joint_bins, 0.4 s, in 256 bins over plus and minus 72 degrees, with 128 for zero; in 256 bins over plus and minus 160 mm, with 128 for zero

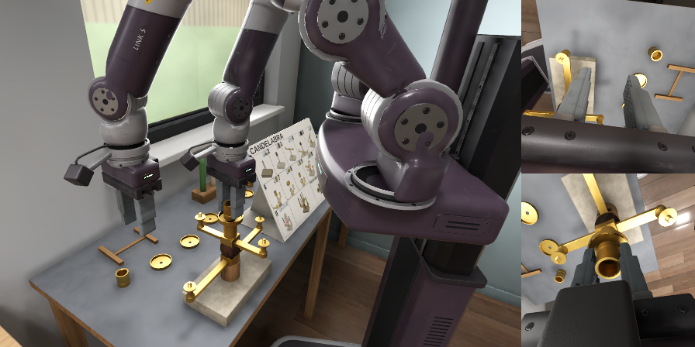R joints -45 25 33 94 0 28 170, 326 77 227, 0 0 -100, -82 57 0, 28. L joints 0 44 -3 108 0 31 -119, 472 190 253, 0 0 -100, 88 -48 0, 40. Torso joints 816. Base. Camera 216 614 582, 8 -89 -44, -99 -12 5

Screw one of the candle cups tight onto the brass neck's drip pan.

128 128 128 128 127 129 64 118 128 128 128 128 128 128 128 109 128 128 128 128
